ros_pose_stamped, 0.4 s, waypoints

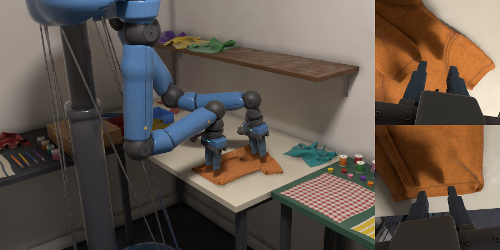R 327 -106 56, -3 10 -99, 34 -93 -11, 32. L 537 -59 55, 14 0 -99, 34 -94 5, 34. Base. Camera -135 -1525 766, 24 91 -34, 96 -27 -5
right_pose: {position: {x: 0.3265, y: -0.1059, z: 0.0565}, orientation: {x: -0.983, y: -0.173, z: 0.007, w: 0.053}}
right_gripper: {position: 0.0324}
left_pose: {position: {x: 0.5374, y: -0.0591, z: 0.0551}, orientation: {x: 0.982, y: 0.176, z: 0.072, w: 0.011}}
left_gripper: {position: 0.0338}
base: {forward: 0.0000, left: 0.0000, turn_left: 0.000}

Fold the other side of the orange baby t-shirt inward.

right_pose: {position: {x: 0.3262, y: -0.1061, z: 0.0564}, orientation: {x: -0.983, y: -0.173, z: 0.007, w: 0.053}}
left_pose: {position: {x: 0.5371, y: -0.0591, z: 0.0549}, orientation: {x: 0.982, y: 0.176, z: 0.072, w: 0.011}}
base: {forward: 0.0000, left: 0.0001, turn_left: -0.102}
